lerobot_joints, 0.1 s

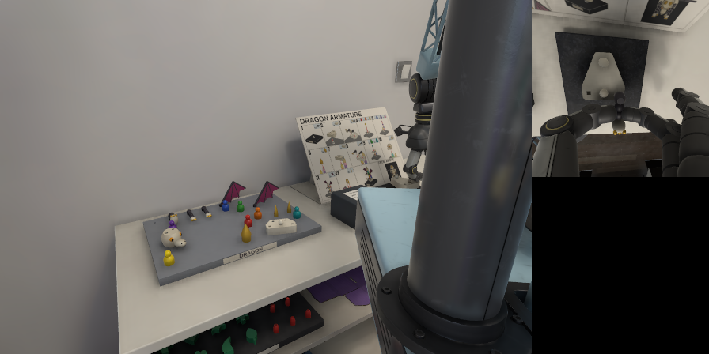R joints -2 38 -3 110 -7 28 57, 697 -37 82, 6 -10 -99, 62 -78 12, 6, tips 0 -17 158, 30 94 177, 0 12 160, -30 94 176. Torso joints 516. Camera -233 291 409, 93 17 -34, 17 -98 -4
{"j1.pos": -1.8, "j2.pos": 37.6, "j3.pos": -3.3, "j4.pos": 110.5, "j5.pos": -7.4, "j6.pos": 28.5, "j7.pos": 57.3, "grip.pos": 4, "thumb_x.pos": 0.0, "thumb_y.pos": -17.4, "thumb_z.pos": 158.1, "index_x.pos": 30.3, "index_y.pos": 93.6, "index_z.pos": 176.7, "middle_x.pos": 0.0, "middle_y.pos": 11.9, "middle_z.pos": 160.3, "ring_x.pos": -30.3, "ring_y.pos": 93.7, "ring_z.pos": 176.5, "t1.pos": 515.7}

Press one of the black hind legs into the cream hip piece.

{"j1.pos": -1.8, "j2.pos": 38.0, "j3.pos": -3.4, "j4.pos": 110.4, "j5.pos": -7.4, "j6.pos": 28.1, "j7.pos": 57.3, "grip.pos": 0, "thumb_x.pos": 0.0, "thumb_y.pos": -13.4, "thumb_z.pos": 156.1, "index_x.pos": 30.3, "index_y.pos": 94.5, "index_z.pos": 176.7, "middle_x.pos": 0.0, "middle_y.pos": 3.8, "middle_z.pos": 155.2, "ring_x.pos": -30.3, "ring_y.pos": 93.6, "ring_z.pos": 176.4, "t1.pos": 515.7}
